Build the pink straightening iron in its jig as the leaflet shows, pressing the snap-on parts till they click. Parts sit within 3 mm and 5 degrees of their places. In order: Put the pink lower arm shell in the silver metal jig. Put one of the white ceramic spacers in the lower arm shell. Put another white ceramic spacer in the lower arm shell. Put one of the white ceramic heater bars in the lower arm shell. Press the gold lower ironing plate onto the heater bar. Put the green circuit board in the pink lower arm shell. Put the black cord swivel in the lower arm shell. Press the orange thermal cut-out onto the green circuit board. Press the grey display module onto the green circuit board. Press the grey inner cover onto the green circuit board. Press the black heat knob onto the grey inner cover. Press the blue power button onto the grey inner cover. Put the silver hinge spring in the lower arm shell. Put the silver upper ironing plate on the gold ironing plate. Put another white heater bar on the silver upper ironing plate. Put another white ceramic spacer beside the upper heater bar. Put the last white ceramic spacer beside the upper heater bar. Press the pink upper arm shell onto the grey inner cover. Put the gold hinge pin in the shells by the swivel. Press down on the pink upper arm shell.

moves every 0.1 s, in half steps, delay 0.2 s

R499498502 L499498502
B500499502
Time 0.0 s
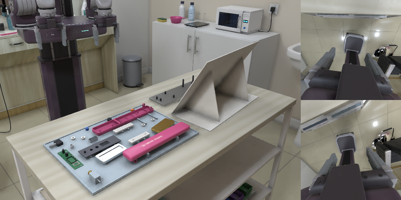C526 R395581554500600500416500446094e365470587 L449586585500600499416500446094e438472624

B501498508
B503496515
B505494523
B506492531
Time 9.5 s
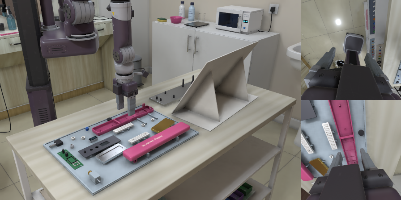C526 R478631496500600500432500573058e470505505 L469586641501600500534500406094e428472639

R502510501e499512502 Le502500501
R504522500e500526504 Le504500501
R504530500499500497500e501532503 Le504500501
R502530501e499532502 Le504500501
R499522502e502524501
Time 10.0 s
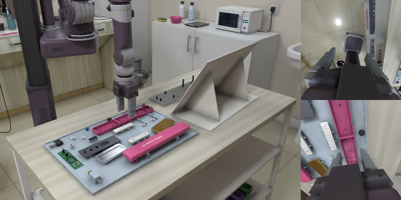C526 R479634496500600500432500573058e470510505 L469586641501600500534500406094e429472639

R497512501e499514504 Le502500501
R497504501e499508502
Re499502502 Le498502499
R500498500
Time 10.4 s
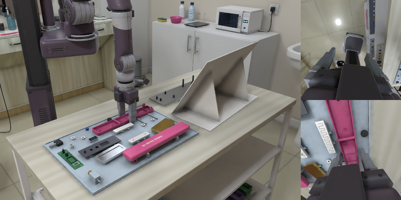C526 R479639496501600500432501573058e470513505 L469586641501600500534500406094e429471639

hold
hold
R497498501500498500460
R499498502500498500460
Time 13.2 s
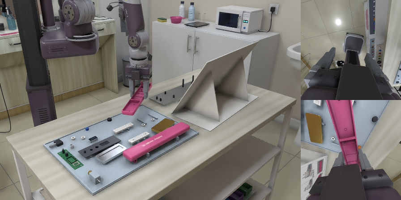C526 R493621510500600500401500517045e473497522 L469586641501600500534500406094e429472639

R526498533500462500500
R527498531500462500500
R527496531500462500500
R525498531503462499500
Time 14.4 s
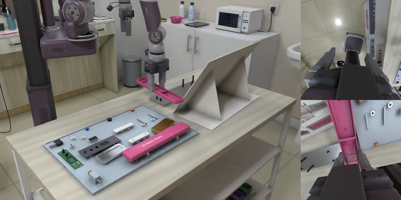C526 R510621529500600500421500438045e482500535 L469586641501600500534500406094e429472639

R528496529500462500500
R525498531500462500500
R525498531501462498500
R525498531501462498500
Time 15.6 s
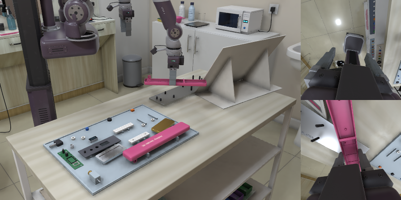C526 R528621549500600500497500400045e490505548 L469586641501600500534500406094e429472639

R527498531501460498500
R526498529501462498500
R520498522501466498500
R512498513501470498500
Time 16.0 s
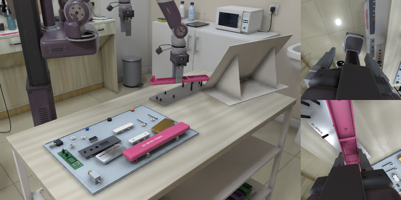C526 R535620556500600500529500404045e493508553 L469586641501600500534500406094e429472639

R516498502500472500500
R524498492500472500500
R525498484500472500500
R520498482501474498500
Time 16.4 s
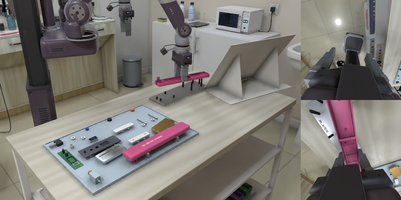C526 R539621557500600500548500412045e494509554 L469586641501600500534500406094e428472639

R511496487501484498500
hold
R496498499
hold
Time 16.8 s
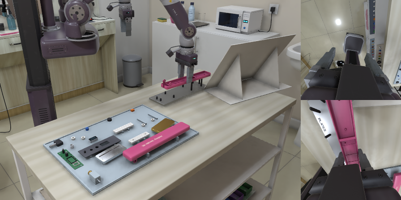C526 R543620554500600501561500420045e496511552 L469586641501600500534500406094e428472639

hold
hold
R504504495500490500500
R509510488500484500500
R506516489500488500500
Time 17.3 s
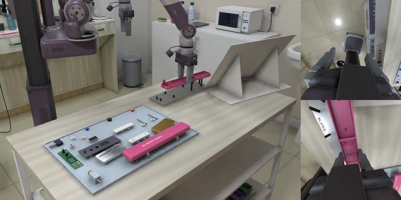C526 R543621554500600500561500421045e496512552 L469586641501600500534500406094e428472639

R501518496
R499510502
R497502501
hold
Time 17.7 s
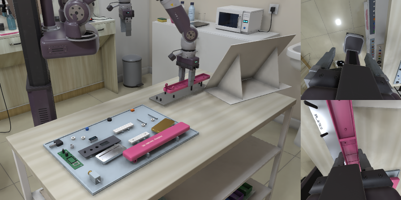C526 R544625552500600500567501425045e498516551 L469586641501600500534500406094e428472639

hold
hold
hold
hold
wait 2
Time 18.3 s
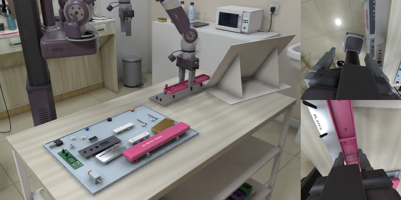C526 R544625552500600500567500425045e498516551 L469586641501600500534500406094e428472639

R490498511
R482498521
R476496530
R475496533
R475498533500498500500
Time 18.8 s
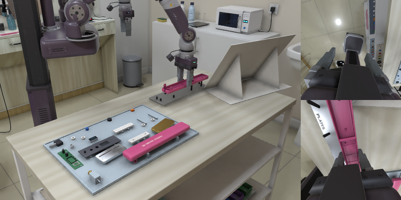C526 R541625556500600500567500425045e497514553 L469586641501600500534500406094e428472639

R476502530
R485510518
R491518507500500500500
R497524501
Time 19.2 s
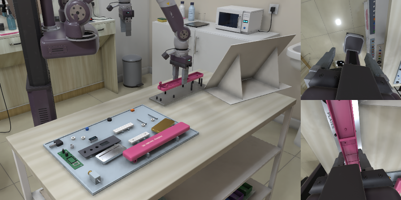C526 R537625562500600500567500426045e495513556 L469586641501600500534500406094e428472639

R498524499
R497524501
R497524501
R498522499
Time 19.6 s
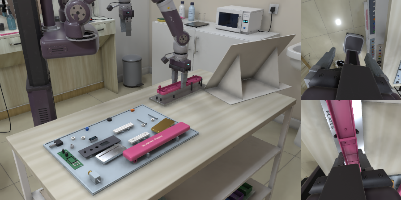C526 R537631562500600500567500426045e497516557 L469586641501600500534500406094e428472639

R498520499
R497514501
R497508501
R498502499
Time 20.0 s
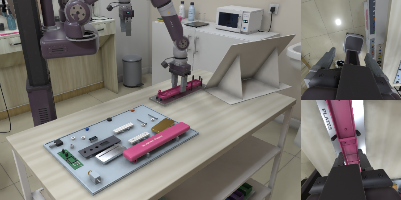C526 R537637562500600500567500426045e498522557 L469586641501600500534500406094e428472639

hold
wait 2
R497498501500500500510
R497498501500500500509
hold
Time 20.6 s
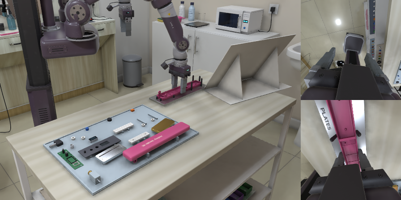C526 R537637562500600500567500426045e498522557 L469586641501600500534500406094e428472639

hold
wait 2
R498484499
R498466499
R495438496
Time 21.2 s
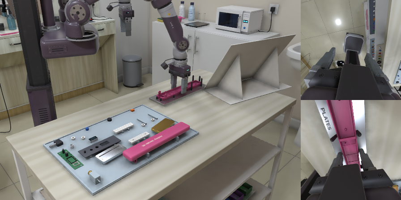C526 R537637562500600500567500426054e498522557 L469586641501600500534500406094e428472639

R487420489
R461432466
R434460441
R421482426
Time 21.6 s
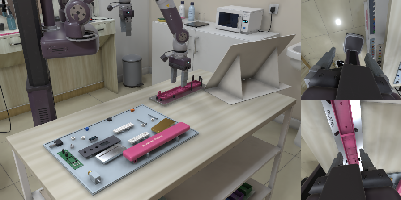C526 R535624560501600500567500426054e493508555 L469587641501600500534500406094e429472639

R416494422
R416498422
R416498422
R414498421e460484447 Le502500501
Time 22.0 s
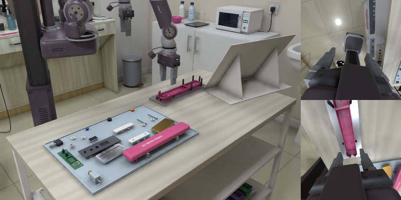C526 R519621545501600501567500426054e486501544 L469586641501600500534500406094e429472639

R416498422
R422498418
R433498411
R463498403
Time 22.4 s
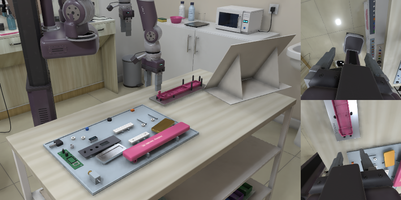C526 R501620527501600501567500426054e477498532 L469586641501600500534500406094e429472639

R496500396497498501469
R527506397
R546514404
R541534430
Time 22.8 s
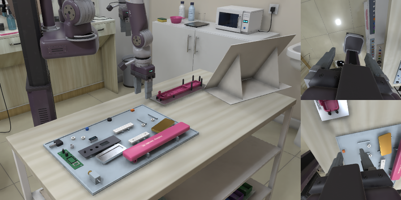C526 R496620509501600501568500426049e474498522 L469586641501600500534500406094e429472639

R524550458
R510544480498500499500
R502526494
R498512499
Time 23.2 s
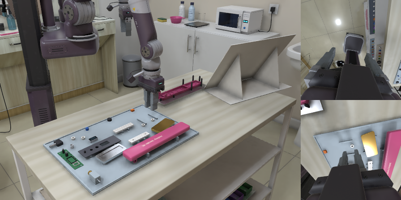C526 R504627494500600500568501427023e478508512 L469586641501600500534500406094e429472639

hold
hold
hold
hold
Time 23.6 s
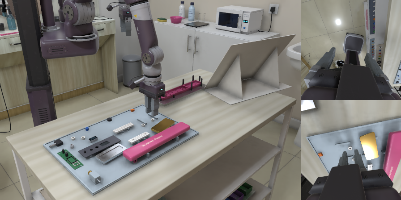C526 R504631493500600500568500427023e479512511 L469586641501600500534500406094e429472639

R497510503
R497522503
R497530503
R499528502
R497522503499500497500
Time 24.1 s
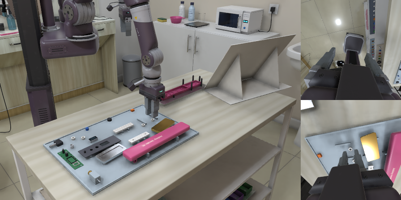C526 R504635493500600500568500427023e481515510 L469586641501600500534500406094e429472639

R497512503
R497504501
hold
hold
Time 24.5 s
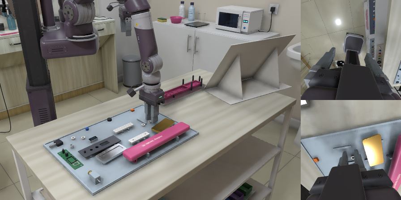C526 R504639493501600500568499427023e482518510 L469586641501600500534500406094e429472639

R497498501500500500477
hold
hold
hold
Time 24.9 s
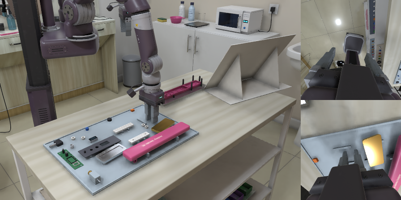C526 R504640493501600500568499427008e481518510 L469586641501600500534500406094e429472639

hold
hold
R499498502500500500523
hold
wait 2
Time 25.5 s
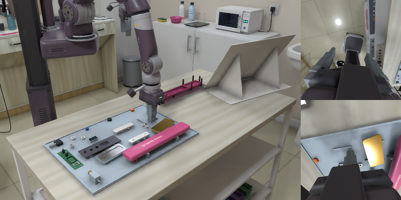C526 R504640493501600500568499427023e482518510 L469586641501600500534500406094e429472639

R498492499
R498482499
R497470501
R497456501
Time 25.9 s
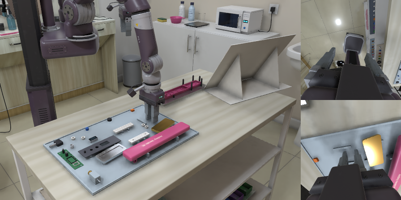C526 R504638493501600500568499427023e481517510 L469586641501600500534500406094e429472639

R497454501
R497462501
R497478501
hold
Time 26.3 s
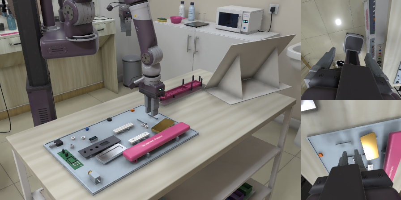C526 R504630493501600499568499427023e479511511 L469586641501600500534500406094e429472639

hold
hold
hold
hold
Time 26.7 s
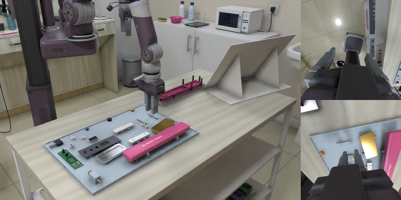C526 R504629493501600500568499427023e479509512 L469586641501600500534500406094e429472639

R497482501
R495468502500502500500
R486462508500508500500
R479464511500516500500
R479476511500526500500
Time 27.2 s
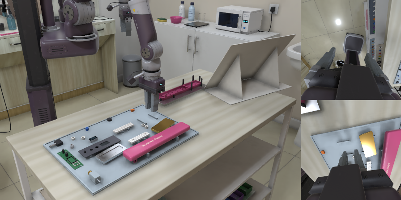C526 R503625494501600499567499426023e476505513 L469586641501600500534500406094e429472639

R485488507500534500500
R487494506500538500500
R487496506500538500500
R486498508500538500500
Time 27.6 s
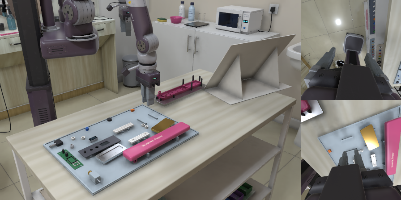C526 R500621495501600499553499415023e474501514 L469586641501600500534500406094e429472639

R485498507500538500500
R482496508500536500500
R481496510500538500500
R481498510500538500500
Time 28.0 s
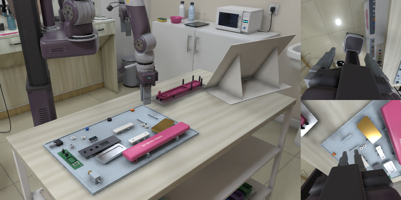C526 R498621496501600499527499404023e473500515 L469586641501600500534500406094e429472639

R481498512501538503500
R479498511501538503500
R479498509500536500500
R479498509500536500500
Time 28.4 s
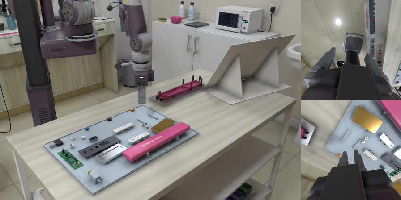C526 R493620499500600499495499400023e471499516 L469586641501600500534500406094e429472639

R481498510500538500500
R481498512500538500500
R481498512500538500500
R481498510500538500500
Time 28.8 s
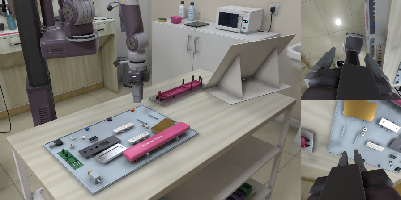C526 R490620500500600500471500404023e470498516 L469586641501600500534500406094e429472639

R479498511500538500500
R479498509500536500500
R481496510500538500500
R482498508500538500500
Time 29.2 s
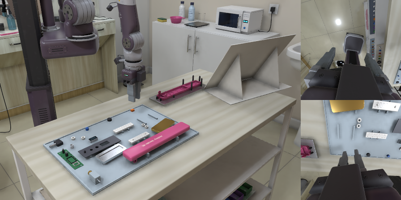C526 R486621502500600500445500417023e469497517 L469586641501600500534500406094e429472639

R483498506500538500500
R487498506500538500500
R490498503500536500500e492500505 Le502500501
R493498502499536502500
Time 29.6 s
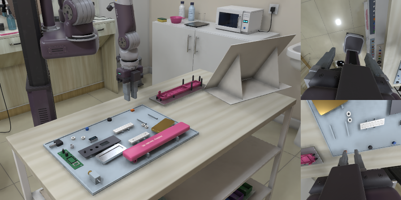C526 R482620504500600500423500436023e467497517 L469586641501600500534500406094e429472639

R494498500499538502500
R497498497500538500500
R500498496500538500500
R502498494500538500500
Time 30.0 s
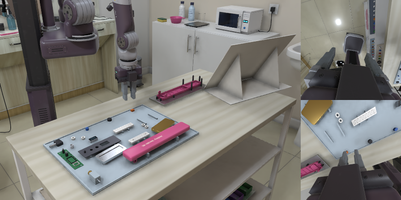C526 R481620504499600500407499463023e466497517 L469586641501600500534500406094e429472639

R503498492498536499500
R505498491498536499500
R508498490500538500500
R509498488500538500500
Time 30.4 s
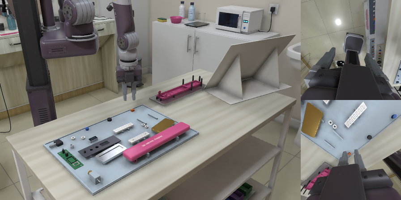C526 R482620502499600500400499490023e466497517 L469586641501600500534500406094e429472639

R510500485500538500500
R509500486500538500500
R511498487498538499500
R511498487498538499500
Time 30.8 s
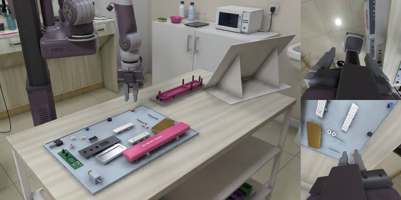C526 R484620500499600500401499516023e466498515 L469586641501600500534500406094e429472639

R511498487500536500500
R512498485501536498500
R512498485499538497500
R511498487498538499500
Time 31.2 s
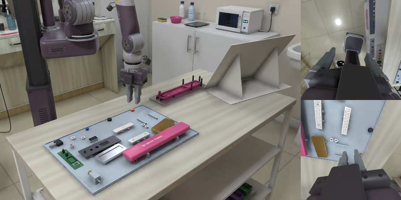C526 R487620496499600500411499546023e467499513 L469586641501600500534500406094e429472639

R511498487500538500500
R511498487500538500500
R509498486500534500500
R505498491498520499500
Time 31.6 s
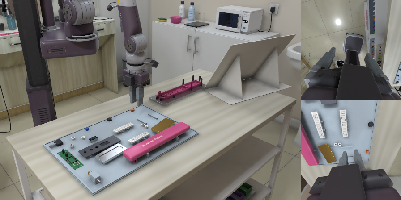C526 R490621493500600500425499567023e468500512 L469586641501600500534500406094e429472639

R501498498498508499500
hold
hold
R502498494500514500500
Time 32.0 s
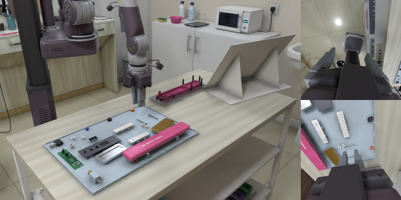C526 R491621491500600500438500578023e469501512 L469586641501600500534500406094e429472639

R509498488500532500500
R511498487500538500500
R512498485500538500500
R511498487500538500500
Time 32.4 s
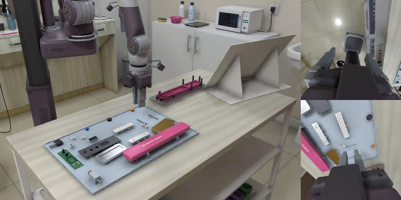C526 R493620490500600500450500587023e470501511 L469586641501600500534500406094e429472639

R511498487498538499500
R509498488498538499500
R508498490500538500500
R507500492500538500500
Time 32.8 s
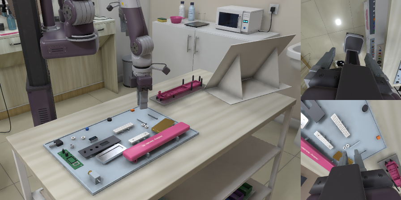C526 R495621486500600500477500597023e471503509 L469586641501600500534500406094e429472639

R505500491500536500500
R505500491498536499500
R505502491498536499500
R507504494500534500500
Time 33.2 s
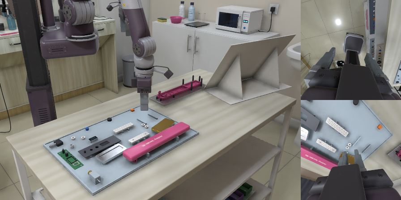C526 R497621484500600501505499600023e471504508 L469586641501600500534500406094e429472639

R507508492500530500500
R509528486498518499500
R510546485
R508542490
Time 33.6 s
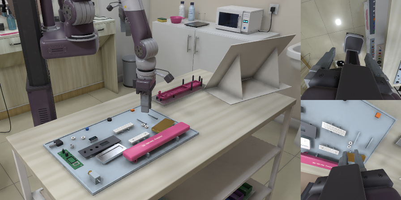C526 R499623482500600500529500596023e473508506 L469586641501600500534500406094e429472639

R503528499
hold
R497500503
R497498501
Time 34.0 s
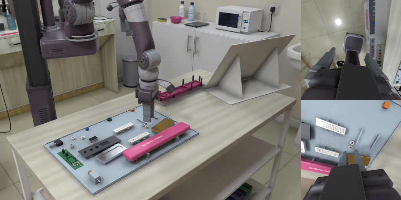C526 R501631480500600500530500596023e475514504 L469586641501600500534500406094e429472639

hold
hold
hold
hold
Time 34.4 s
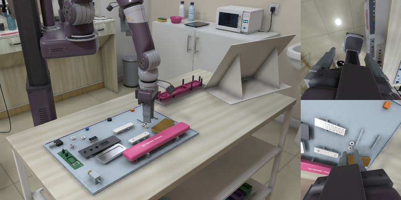C526 R501631480500600500529500596023e475514504 L469586641501600500534500406094e429472639

hold
R496508500500502500496
R496520500
R497530501
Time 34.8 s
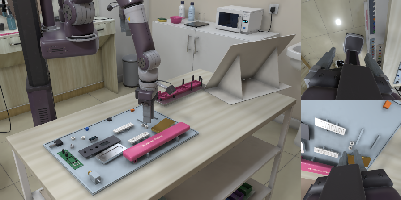C526 R501631480500600500530500596023e475514504 L469586641501600500534500406094e429472639

R498530499499500497500
R497522501
R497514501
hold
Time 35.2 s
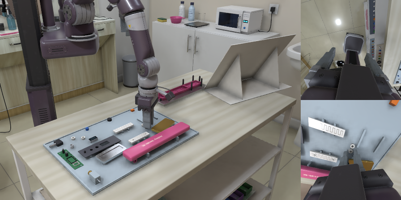C526 R500638480500600500530500595019e477519502 L469586641501600500534500406094e429472639

hold
R497498501500500500481
hold
hold
